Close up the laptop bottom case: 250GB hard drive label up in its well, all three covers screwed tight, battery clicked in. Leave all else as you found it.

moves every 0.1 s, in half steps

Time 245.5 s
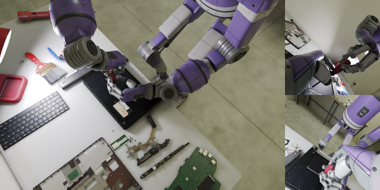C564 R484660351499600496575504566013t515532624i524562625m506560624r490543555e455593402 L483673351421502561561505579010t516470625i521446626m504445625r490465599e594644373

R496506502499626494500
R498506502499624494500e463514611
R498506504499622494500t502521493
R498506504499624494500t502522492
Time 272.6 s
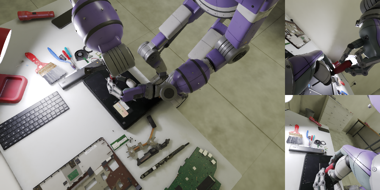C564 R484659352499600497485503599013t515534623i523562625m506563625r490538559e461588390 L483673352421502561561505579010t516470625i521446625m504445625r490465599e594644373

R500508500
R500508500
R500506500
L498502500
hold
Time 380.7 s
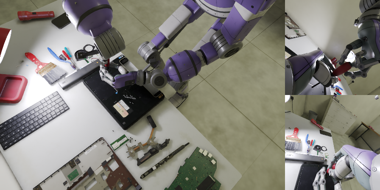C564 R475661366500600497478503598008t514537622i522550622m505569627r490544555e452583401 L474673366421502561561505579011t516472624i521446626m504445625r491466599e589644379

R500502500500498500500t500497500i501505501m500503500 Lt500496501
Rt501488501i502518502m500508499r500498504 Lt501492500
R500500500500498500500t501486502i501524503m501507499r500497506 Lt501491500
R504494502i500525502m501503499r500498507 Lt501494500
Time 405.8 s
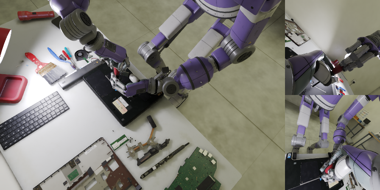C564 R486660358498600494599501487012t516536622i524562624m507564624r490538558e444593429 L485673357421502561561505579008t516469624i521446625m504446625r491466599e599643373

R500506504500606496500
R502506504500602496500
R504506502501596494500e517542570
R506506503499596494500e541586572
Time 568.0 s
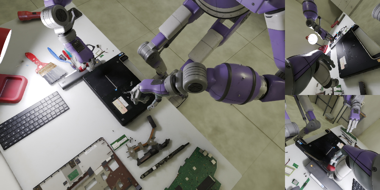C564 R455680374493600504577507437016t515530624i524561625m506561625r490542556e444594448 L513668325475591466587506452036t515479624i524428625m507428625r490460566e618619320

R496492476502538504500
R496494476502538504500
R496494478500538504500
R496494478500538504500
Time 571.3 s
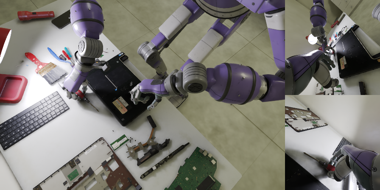C564 R449695346500600500432499427016t514530624i524560625m506561625r490543556e459619434 L513668325475591466587506452036t515479624i524428625m507428625r490460566e618619321

R500508500
R500506500
R500500500
hold
R500500500
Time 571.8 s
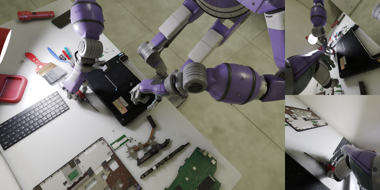C564 R449696346500600500432500427016t514530624i524560625m506561625r490543556e459620434 L513668325475591466587506452036t515479624i524428625m507428625r490460566e618619321

hold
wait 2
Rt502513496i499495498m500493497
R500498500t500503499i500499499m500498499
Rt500499500i500501500m500501500
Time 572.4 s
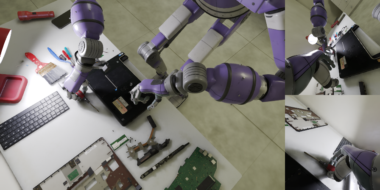C564 R449696346500600500432500427017t514529624i524561624m506562625r490543556e459620434 L513668325475591466587506452036t515479624i524428625m507428625r490460566e618619321

R500496500t500499500i500502500m500501500
R500496500t500499500i500502500m500502500
R500494500t500498500i500503500m500502500
R500482500t500494500i500508501m500508500r500499502
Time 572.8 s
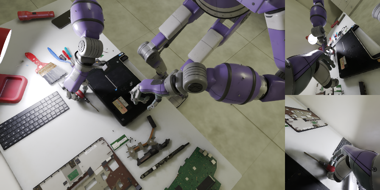C564 R449695346500600500432499427021t514527624i524563625m506564625r490543556e459619435 L513668325475591466587506452036t515479624i524428625m507428625r490460566e618619321

R500466500t500495500r500499505
R500444500r500499505
R500430500t501499500i500502500r500499506
R500438500500500500500r500499505
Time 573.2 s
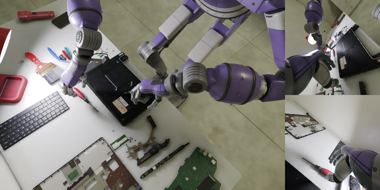C564 R449682346499600499432499427033t515522624i524570625m506571625r490541563e456616437 L513668325475591466587506452036t515479624i524428625m507428625r490460566e618619321

R500456500r500499504e484480502
R500478500r500499502
hold
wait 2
R498500500500502500500
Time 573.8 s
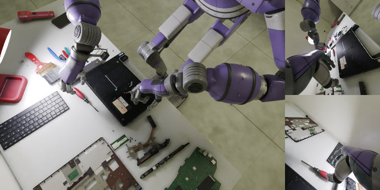C564 R449678346499600499432499427034t515522624i524571625m506571625r490540566e454613437 L513668325475591466587506452036t515479624i524428625m507428625r490460566e618619320

R488500497500508504500
R473498491499522508500e516520485
R455498491499540512500e530534477
R440498500498558516500e543546470
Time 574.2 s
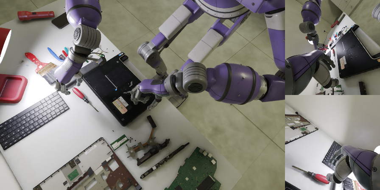C564 R443678344495600499421495439034t515522624i524571625m506571625r490540566e457617435 L513668325475591466587506452036t515479624i524428625m507428625r490460566e618619320

R434502519498576520500e554554465
R435508546498592522500e568562461
R457502552494596518500e577558457
R484492543491590513500e583552450
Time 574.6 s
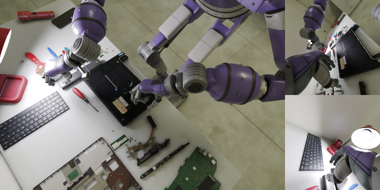C564 R431678352483599504402483495034t515522624i524571625m506571625r490540566e470628427 L513668325475591466587506452036t515479624i524428625m507428625r490460566e618619321

R505486535487584509500e586544444
R518492538489578505500e584534448
R530502545494572501500e579524454
R537512548500564500500e572518461
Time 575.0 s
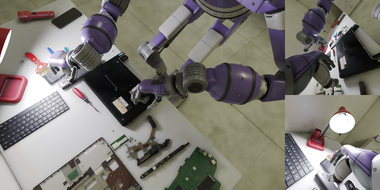C564 R434676360483598506415483550034t515522624i524571625m506571625r490540566e487636417 L513668325475591466587506452036t515479624i524428625m507428625r490460566e618619321

R542514546502554498500e562512468
R536514540504542496500e547508477
R525510527504526496500e530502483
R513506511504512498500
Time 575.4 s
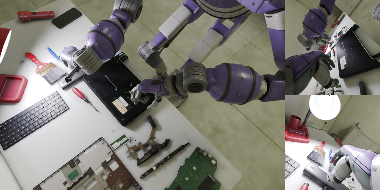C564 R441679368488599512433484573034t515522624i524571625m506571625r490540566e497638412 L513668325475591466587506452036t515479624i524428625m507428625r490460566e618619321

hold
hold
R500506500t500499500i500502500m500502500
R500516498500502500500t500493500i500508500m500507500e492500501
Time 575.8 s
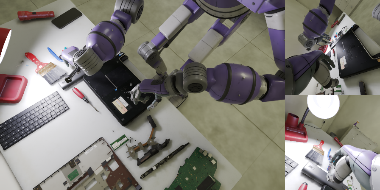C564 R442680369489598513435483574034t515522624i524571625m506572625r490540566e498638411 L513668325475591466587506452036t515479624i524428625m507428625r490460566e618619321

R498526498t500489500i500511500m500511500e484496502
R498530498500502500500e482494502
R498532500500502500500e482494502
R498532500m500501500e482496502
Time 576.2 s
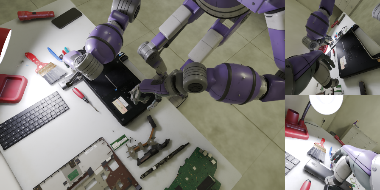C564 R442686369489598514437482575055t515512624i524582625m506582625r490540566e494637411 L513668325475591466587506452036t515479624i524428625m507428625r490460566e618619321

R500532500e484496500
R500532500e492496499
R500528500
R500520500
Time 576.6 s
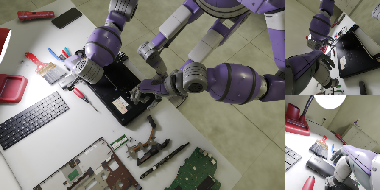C564 R441692369489598514437482575056t515511624i524582625m506582625r490540566e492636411 L513668325475591466587506452036t515479624i524428625m507428625r490460566e618619321

R500512500
hold
hold
R500502500t500504501i500497500m500497500
Rt500509501i500491500m500492500
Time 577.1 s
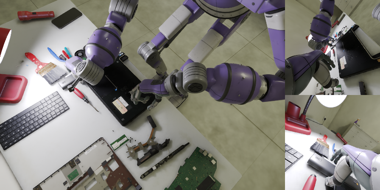C564 R441694368489598513437483575055t515512624i524581625m506582625r490540566e492636411 L513668325475591466587506452036t515479624i524428625m507428625r490460566e618619321

Rt500513500i500488500m500488500
Rt500512500i499489500m500488500
Rt500505499i499497499m500498499
Rt502522494i498491497m499491496r500500498
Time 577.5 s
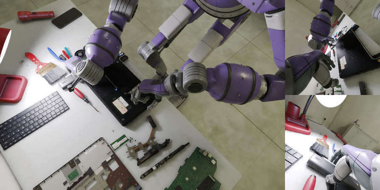C564 R441694369489598513437483575042t515518625i524575626m507575626r490540566e492636411 L513668325475591466587506452036t515479624i524428625m507428625r490460566e618619321

Rt504537487i498483495m499484493r500500497
Rt504539485i498480495m499481493r500500497
Rt504540484i498477494m499478492r500500497
Rt504540485r500500497
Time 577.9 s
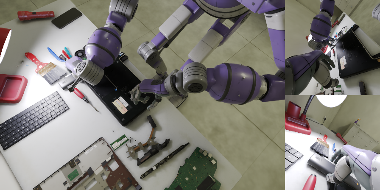C564 R441694368489598513436483575039t515521624i524575625m506575625r490540562e492636411 L513668325475591466587506452036t515479624i524428625m507428625r490460566e618619321

Rr500500497
Rr500500497
hold
R502498500r500501497
R502490500
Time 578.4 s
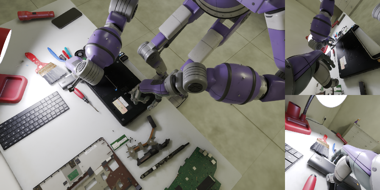C564 R442694369489599513437483575039t515520624i524574625m505574625r490541558e492636411 L513668325475591466587506452036t515479624i524428625m507428625r490460566e618619321

R500480500
R498466500t504541484m500479493r500501499
R498460500
R500462500
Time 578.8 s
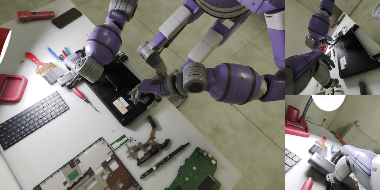C564 R441689369489598513437483575039t515520624i524574625m506574625r490542556e492636412 L513668325475591466587506452036t515479624i524428625m507428625r490460566e618619321

R500468498
R500480498
hold
hold
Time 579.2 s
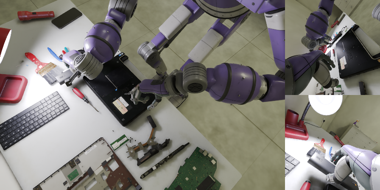C564 R442684369489598513437483575039t515520624i524574625m506574625r490542556e491636412 L513668325475591466587506452036t515479624i524428625m507428625r490460566e618619321

R500498500
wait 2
R502472498e512504497 L491502505
R508448501500496500500e537510494 L483504510
R534448503502484500500e557520512 L477504514
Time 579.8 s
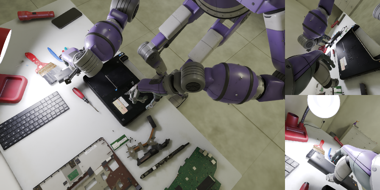C564 R442679368489599513436483575039t515520624i524574625m506574625r490542556e495637412 L511668326475591466587506452036t515479624i524428625m507428625r490460566e617621321

R559466508504470500500e559528534 L472506515
R571484509504464500500e547528551 L470508517
R574496507504462498500e536524558 L470506517
R574502507504462498500e530518557 L468506517
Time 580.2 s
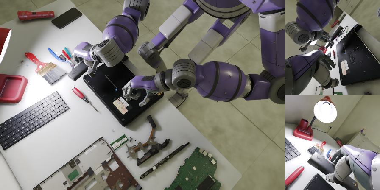C564 R456674370486598512420482556039t515520624i524574625m506574625r490542556e505643421 L505670329475591466587506452036t515479624i524428625m507428625r490460566e610627324

R574504507504462498500 L468508517
R573504509504462498500 L468506519
R573504509502462498500 L470506519
R570502507502462498500 L470506517
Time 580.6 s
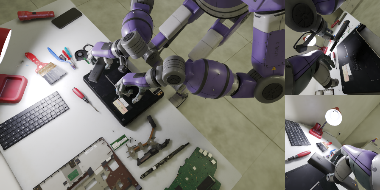C564 R469675371483598510408481534039t515520624i524574625m506574625r490542556e511646433 L499671333475591466587506452036t515479624i524428625m507428625r490460566e603632327

R572502507504462498500 L468506517
R574502507504462498500e509502547 L468508519
R571502509502464500500e506500545 L470506517
R571502509502464500500e506498543 L470506517
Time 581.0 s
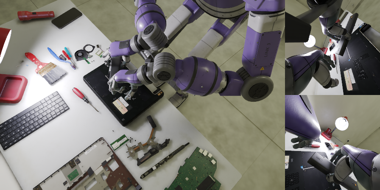C564 R487676373481598506402481503039t515520624i524574625m506574625r490542556e514646444 L491673337475591466587506452036t515479624i524428625m507428625r490460566e596636331

R572502507502462498500 L470506519
R574502507504462498500 L468508517
R571502509504462498500e518496538 L470510517
R573502509502462498500e528494541 L472516515
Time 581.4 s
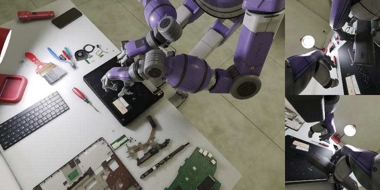C564 R502677374480598503405482476039t515520624i524574625m506574625r490542556e517645452 L485674340475591466587506452036t515479624i524428625m507428625r490460566e590639334

R572500507502462498500e530492541 L474520516
R570502507502462498500e521492534 L481526510
R572508507502462498500e507492529 L487532507
R563530508502466500500e496494522 L496534504
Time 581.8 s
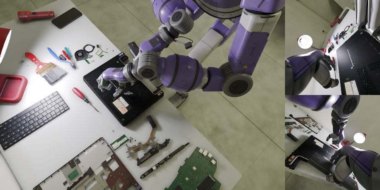C564 R517678376481598499415483450039t515520624i524574625m506574625r490542556e521644460 L480680343475591466587506452036t515479624i524428625m507428625r490460566e586640337

R556552508502472500500e492494517 L500534502
R532564505502484500500e493498507 L500532500
R510560501 L500524500
R500540500 L500514500
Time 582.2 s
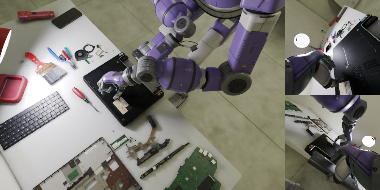C564 R525690377481598497423483439039t515520624i524573625m506574625r490542556e520643462 L480686343475591466587506452036t515479624i524428625m507428625r490460566e586641338

R500518500500500498500
L500500500
hold
hold
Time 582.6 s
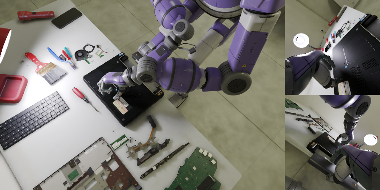C564 R525693377482598497423484439039t515520624i524573625m506574625r490542556e519643462 L480687343475591466587506452036t515479624i524428625m507428625r490460566e586641339

R500502500502500500500
R500506500504498502500
R498506498504498502500
R496504496
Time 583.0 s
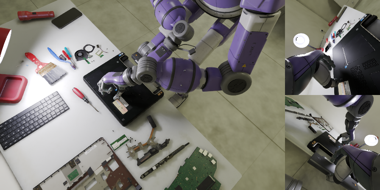C564 R525694377481598499423484438039t515520624i524573625m506574625r490542556e520643461 L480687343475591466587506452036t515479624i524428625m507428625r490460566e586641339

R495502493
R493500493
R491498493
R491498491
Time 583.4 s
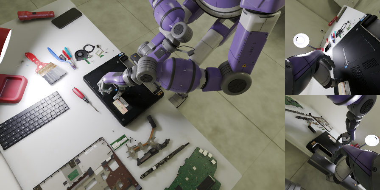C564 R523694375481598499423484438039t515520624i524573625m506574625r490542556e519644460 L480687343475591466587506452036t515479624i524428625m507428625r490460566e586641339

R491498491
R491498491
R491498491i498480495m499479491r500501500
R500498500
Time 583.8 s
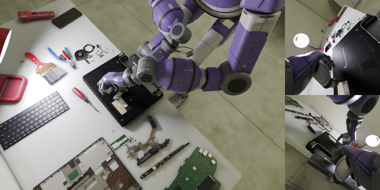C564 R522694374481598499423485437039t514518624i524571625m506572625r490542556e519644459 L480687343475591466587506452036t515479624i524428625m507428625r490460566e586641339

Ri498482495m500482492
R502498502
hold
hold
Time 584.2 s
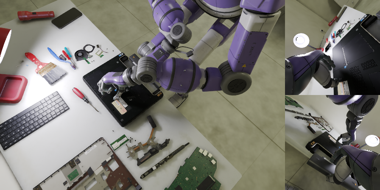C564 R522694374481598499423484438039t514518624i524571625m507573625r490543556e519644459 L480687343475591466587506452036t515479624i524428625m507428625r490460566e586641338

hold
R502498504500504498500
R503496508498508498500
hold
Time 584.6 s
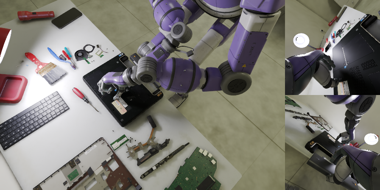C564 R523694375482598498421485440039t514518624i524571625m507573625r490543556e520643460 L480687343475591466587506452036t515479624i524428625m507428625r490460566e586641338

R502498502
hold
Rt505544483
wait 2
R500498498
R496498496
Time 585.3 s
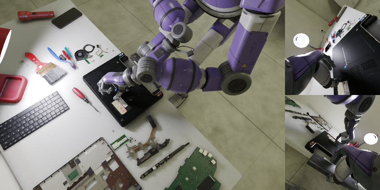C564 R523694375482598498421485441039t514518624i524572625m507573625r490543556e520643460 L480687343475591466587506452036t515479624i524428625m507428625r490460566e586641339

R493500493500500500500
R491500491
R491498491t506544483m498481492
R500498500
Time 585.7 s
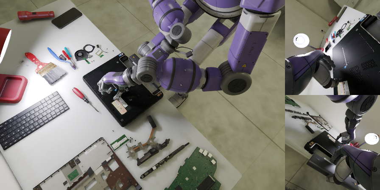C564 R522694374483598499421485440039t513518624i524571625m506572625r490543556e520644459 L480687343475591466587506452036t515479624i524428625m507428625r490460566e586641339

Rt507543484i497483496
Rt508544483
hold
hold
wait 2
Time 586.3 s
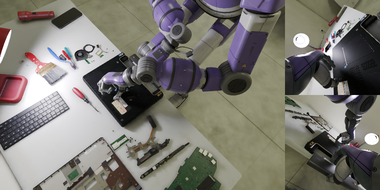C564 R522694374482598498421485440039t514518624i524571625m506573625r490543556e520644460 L480687343475591466587506452036t515479624i524428625m507428625r490460566e586641339

R500494502498500498500
R500488502496500498500
R500486502496500498500
R500490500
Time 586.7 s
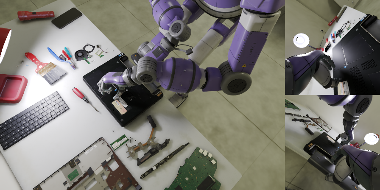C564 R522692374484599496421485440038t517519624i523573625m505572625r490543556e519643461 L480687343475591466587506452036t515479624i524428625m507428625r490460566e586641339

R496498498i498480495m500482493
R494500495t503543483
R494498495
R494498495
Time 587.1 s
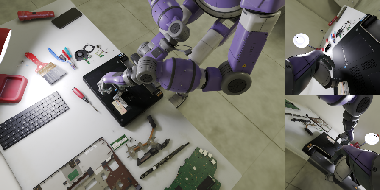C564 R521692374484599496421485440038t518519624i523573625m506572625r490543556e518643461 L480687343475591466587506452036t515479624i524428625m507428625r490460566e586641338

R494498495t502543484
R496500496500500500500
hold
R500498500t501542484
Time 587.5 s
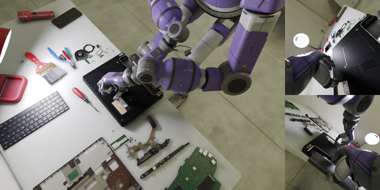C564 R520693373484599496421485440038t517519624i523573626m506573625r490543556e518643460 L480687343475591466587506452036t515479624i524428625m507428625r490460566e586641339

hold
R500498502500498500500
R500498502498490498500
R500498504498482498500
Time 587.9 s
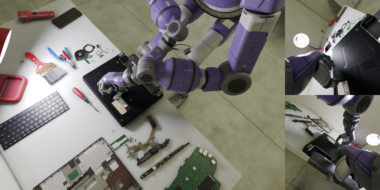C564 R520693373485599494424485437038t515519624i523573626m506573625r490543556e517643461 L480687343475591466587506452036t515479624i524428625m507428625r490460566e586641339

R496500502500486500500
R492500497500494500500
R493500493500498500500
R493500493
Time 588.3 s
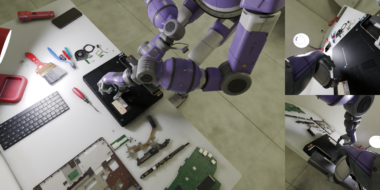C564 R519693373486599493427485433038t515519624i523573626m506573625r490543556e514643463 L480687343475591466587506452036t515479624i524428625m507428625r490460566e586641339

R493500493
R493498493
R493498493
R491498493
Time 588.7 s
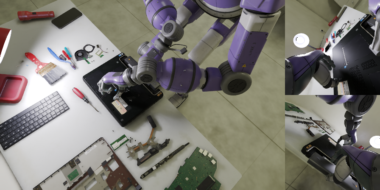C564 R517693371486599493427485433038t515519624i523573626m506573625r490543556e513643462 L480687343475591466587506452036t515479624i524428625m507428625r490460566e586641339

R493498493e489500493
R493498493t501542484i499480495e489500493
R493498493e492502495
R491498493
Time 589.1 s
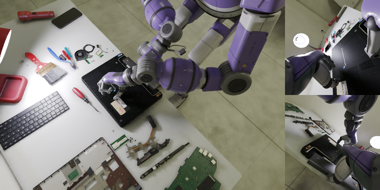C564 R516693370486599493427485433038t515519624i524572626m506573625r490543556e511643460 L480687343475591466587506452036t515479624i524428625m507428625r490460566e586641339

R491498493
R493500493
R494500495
hold
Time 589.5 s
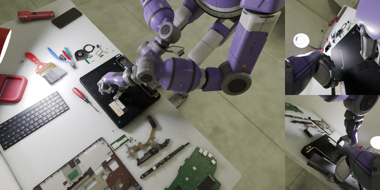C564 R514693369486599493427485433038t512519624i524572626m506573625r490543556e511643459 L480687343475591466587506452036t515479624i524428625m507428625r490460566e586641339

hold
Rt505542484m499480492
hold
R502498502498502500500 L500504500
R506498505498508498500 L502508502
R508500505498510498500 L502512504
